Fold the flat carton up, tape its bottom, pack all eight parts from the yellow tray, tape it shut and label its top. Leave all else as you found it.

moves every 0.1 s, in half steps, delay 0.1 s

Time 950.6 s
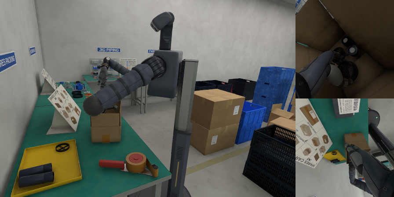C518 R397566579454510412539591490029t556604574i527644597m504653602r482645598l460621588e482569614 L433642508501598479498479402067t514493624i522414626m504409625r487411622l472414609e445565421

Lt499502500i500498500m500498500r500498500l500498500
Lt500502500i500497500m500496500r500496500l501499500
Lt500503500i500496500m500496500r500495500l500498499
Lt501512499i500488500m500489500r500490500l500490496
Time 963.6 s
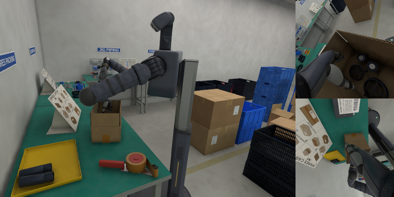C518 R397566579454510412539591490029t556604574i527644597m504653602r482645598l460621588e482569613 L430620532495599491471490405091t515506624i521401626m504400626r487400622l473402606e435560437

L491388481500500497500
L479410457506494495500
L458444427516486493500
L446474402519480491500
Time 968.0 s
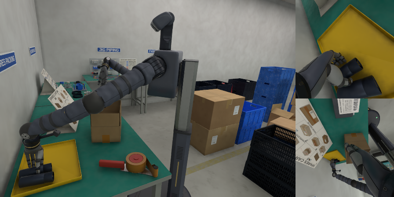C518 R398566579454510412539591490029t556604574i527644597m504653602r482645598l460621588e482569614 L376648415513593465544463418059t515490624i521417626m504416625r487415622l472413610e448559412

Lt500496500i500505500m500505500r500505500l500503500
Lt500501500i500505500m500505500r500505500l500504500
Li500505500m500505500r500505500
Li500505500m500505500r500505500l500503500
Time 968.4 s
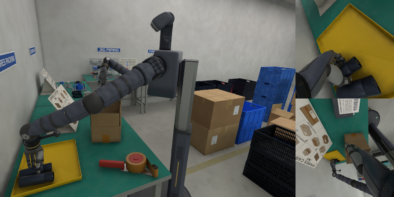C518 R398566579454510412539591490029t556604574i527644597m504653602r482645598l460621588e482569614 L377648414513593465544463418047t515486624i521426625m504424625r487423622l472419610e448559412

Li500505500m500505500r500506500l500503500
Lt500501500i500505500m500505500r500506500l500503500
Li500501500m500505500r500506500l500503500
Lm500505500r500506500l500503500
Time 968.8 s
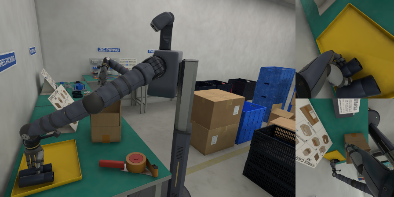C518 R397566579454510412539591490029t556604574i527644597m504653602r482645598l460621588e482569613 L377649414513593464544462418044t515489624i521431626m504430625r487430622l472423610e448559412

Lm500505500r500506499l500504500
Lt500481498i500509498m500503499r500503499l500510500
Lt502464492i500518495m500506497r500504499
L500494500t503453485i499523492m501510495r501506498
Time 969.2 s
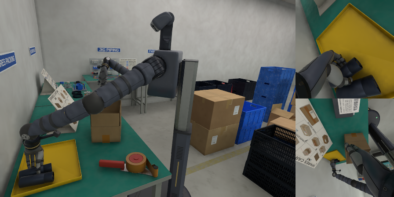C518 R397566579454510412539591490029t556604574i527644597m504653602r482645598l460621588e482569613 L377649414513593464544462418041t516488624i521432625m504432626r487433622l472431610e448559412

L503466503i499523492m501512495
L508436512t502455485i499526491m501514495r501507498l500504500
L524426535500502500500
L544430561500506500500
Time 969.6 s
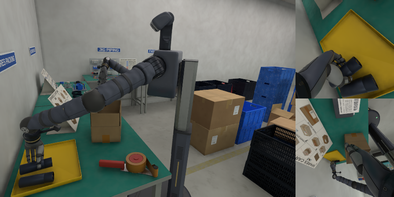C518 R397566579454510412539591490029t556604574i527644597m504653602r482645598l460621588e482569613 L378639416513592464543462418039t517485624i520431625m504432625r487433622l472436610e450554407

L555432572501506499500
L557430575501506499500
L559430577501508499500
L559432577503508497500t500455485e516466479
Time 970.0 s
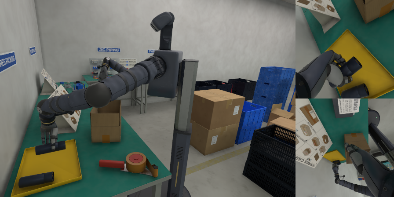C518 R397566579454510412539591490029t556604574i527644597m504653602r482645598l460621588e482569613 L390624432511593464539463416039t517485624i519432625m504432625r487434622l472438610e458545397

L559432577504510499500
L559432577504510499500
L559434577504510499500
L557436578506510500500
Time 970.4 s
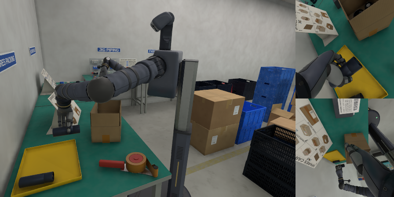C518 R397566579454510412539591490029t556604574i527644597m504653602r482645598l460621588e482569613 L403609449508593465533464412039t517486624i519432625m504432625r487433622l472438610e461539393

L558438582506512500500
L560442584507512499500
L560448587507510499500
L561454588506510500500t499455485
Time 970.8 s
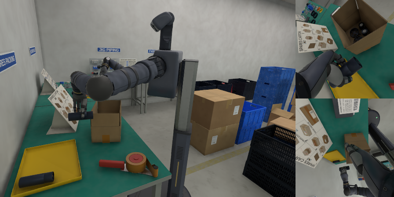C518 R397566579454510412539591490029t556604574i527644597m504653602r482645598l460621588e482569613 L416596468504595469525469408039t517486624i519432625m504432625r487433622l472438610e460537393

L560462592507512502500e461504531
L560472595507512502500e452504542
L557482598507510502500e448518552
L554494601508508503500e444524566
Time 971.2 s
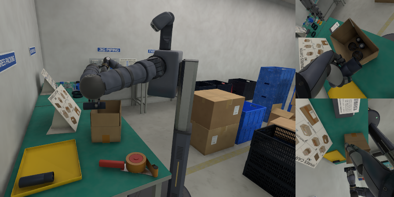C518 R398566579454510412539591490029t556604574i527644597m504653602r482645598l460621588e482569614 L429588489500596473517473405039t516486624i519432625m504432625r487433622l472438610e452538400

L552508602507508502500
L545516595507506502500
L528512559
L509504519503502500500
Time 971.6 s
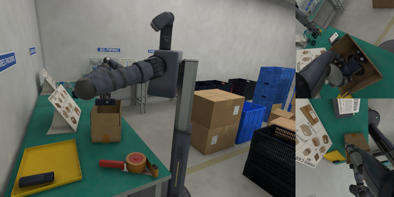C518 R397566579454510412539591490029t556604574i527644597m504653602r482645598l460621588e482569613 L439590510498597478513478403039t516486624i519432625m504432625r487433622l472438610e439545416

L501500499
hold
hold
hold
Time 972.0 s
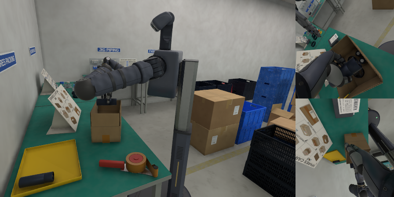C518 R398566579454510412539591490029t556604574i527644597m504653602r482645598l460621588e482569613 L440590511497598479512479403039t516486624i519432625m504432625r487433622l472438610e438546418

hold
L500500500
hold
hold
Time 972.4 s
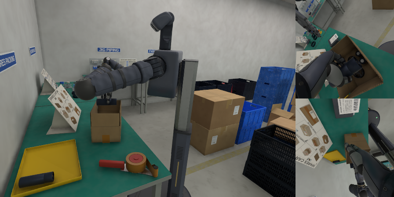C518 R397566579454510412539591490029t556604574i527644597m504653602r482645598l460621588e482569613 L440590511498598479512479403039t516486624i519432625m504432625r487433622l472438610e439546418

L500500500
Lt499455485
L500524503
L500564506
L497592506500498500500
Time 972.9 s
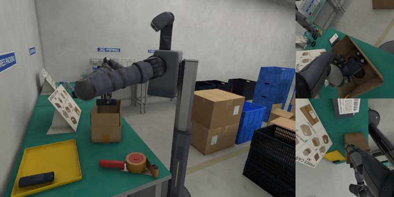C518 R397566579454510412539591490029t556604574i527644597m504653602r482645598l460621588e482569613 L439592511498598479512479403039t515486624i519432625m504432625r487433622l472437610e439547418

L497598503
L500598500
L503598500e516536502
L503592500
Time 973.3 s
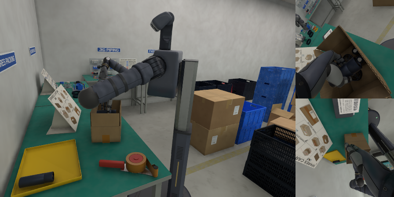C518 R397566579454510412539591490029t556604574i527644597m504653602r482645598l460621588e482569614 L439614512498598478513479403039t515486624i519432625m504432626r487433622l472437610e442557419

L500582500
L500568500
L500550500
L501528499
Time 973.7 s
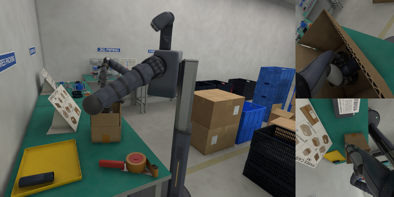C518 R397566579454510412539591490029t556604574i527644597m504653602r482645598l460621588e482569613 L439632512498598478513479403039t515486624i519432625m504432626r487433622l472437610e445564421

L503510500
L500502500
hold
hold
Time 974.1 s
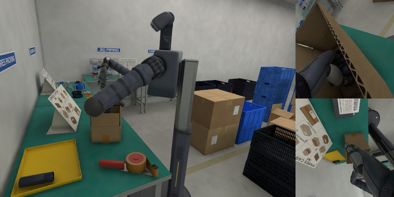C518 R398566579454510412539591490029t556604574i527644597m504653602r482645598l460621588e482569613 L439637512498598479513479403039t515486624i519432625m504432626r487433622l472437610e446566421

L500498500
hold
L501498499
hold
L500498500
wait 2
Lt500465491i501520494m500511496r500506498
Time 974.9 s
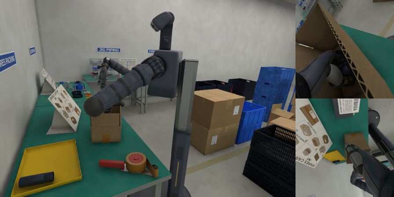C518 R397566579454510412539591490029t556604574i527644597m504653602r482645598l460621588e482569613 L439636512498598479513479403039t515486624i519432625m504432626r487433622l472437610e446566421

Lt499488499i501507499m500504499r500502500
Lt500501500i499499500m500499500r500499500l500499500
Lt500501500i499498500m500498500r500498500l500497500
Lt500502500i499496500m500497500r500496500l500496500
Lt500503500i500496500m500496500r500496500l500495500
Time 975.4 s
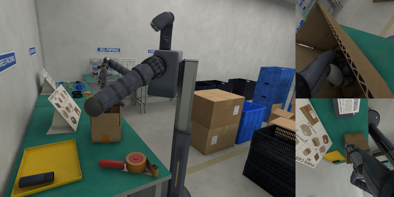C518 R397566579454510412539591490029t556604574i527644597m504653602r482645598l460621588e482569613 L439636512498598479513479403043t515489625i520430626m504430626r487431622l472436610e446566421

Lt500506499i500488499m500488499r501488500l500483500
Lt500502499i501489499r501488499l501485500
Lt500499500i501493500r500491499l501488499
Ll500494499
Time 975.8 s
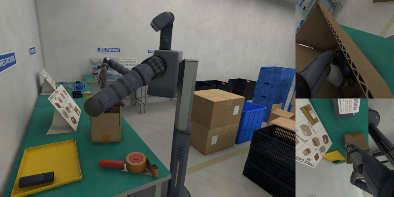C518 R397566579454510412539591490029t556604574i527644597m504653602r482645598l460621588e482569613 L439636512498598479513479403058t514493624i520419625m504420625r488420622l472421610e446566421

L500496500t501498500
L501472499t501498500l500498500
L501444499i501500500
L500416500
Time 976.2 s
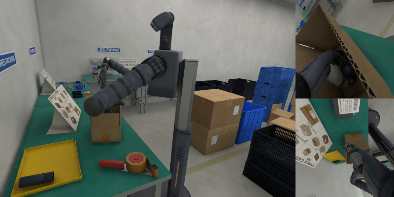C518 R397566579454510412539591490029t556604574i527644597m504653602r482645598l460621588e482569613 L439633512498598479513479403058t515490624i520417626m504418625r487416621l472415609e446565420

L500396500
L500388500e478448494
L497388494
L488396481502498496500
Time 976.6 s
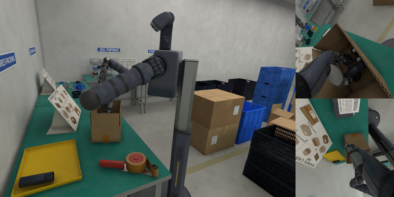C518 R397566579454510412539591490029t556604574i527644597m504653602r482645598l460621588e482569613 L439612512497598479513479403057t515489624i521417626m504418625r487416621l472414609e442556418

L476410465506496492500
L455440438512490483500
L436470418515486475500
L428492406516484474500
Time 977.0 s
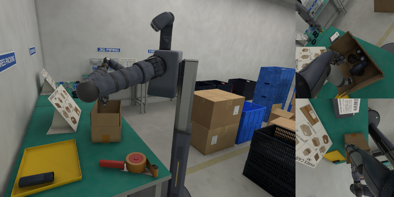C518 R398566579454510412539591490029t556604574i527644597m504653602r482645598l460621588e482569613 L434593504504599484516483403057t515489624i521417626m504418625r487416621l472414609e445545409

L426502405512484478500
L431512406506488483500
L436518406503490486500
L440524405499492490500
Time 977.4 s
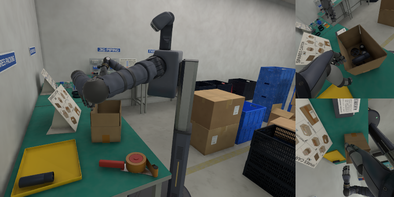C518 R397566579454510412539591490029t556604574i527644597m504653602r482645598l460621588e482569613 L419592483522597495524489404057t515489624i521417626m504418625r487416621l472414609e456541397

L445530404495494494500
L449536402490496498500e507492493
L455540402490498501500
L457542405489498503500
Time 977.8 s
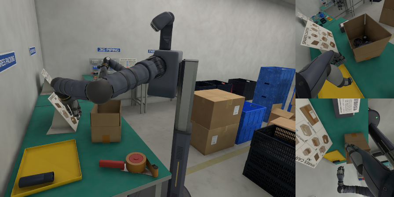C518 R398566579454510412539591490029t556604574i527644597m504653602r482645598l460621588e482569613 L408598464528596494528486405057t515489624i521417626m504418625r487416621l472414609e460540394

L460546405486500505500
L465550404486500508500
L467550404484500509500
L472552406483502511500
